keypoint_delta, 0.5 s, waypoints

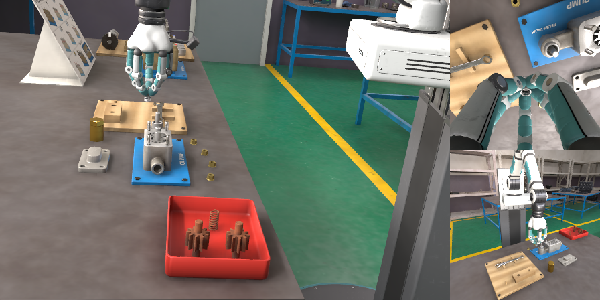R -150 313 1210, 0 100 1, -90 0 -44, 11, tips 0 -11 147, 13 -4 147, 9 12 146, -8 12 146, -12 -4 146. Camera 441, 3 35 94, 100 -9 0

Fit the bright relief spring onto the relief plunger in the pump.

R528491447492501494512501503t500509495i487504493m492490493r508490493l511504493
